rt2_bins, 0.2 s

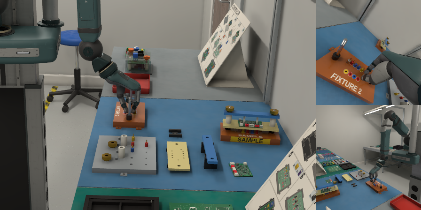R 139 434 41, 1 6 -100, 21 98 6, 0, tips 16 37 125, 16 56 125, 7 44 65. Base. Camera 1737 320 679, -93 12 -36, 11 99 4

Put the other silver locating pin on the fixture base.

0 128 128 128 128 128 128 255 128 128 128 128 128 128 128 128 128 128 128 128
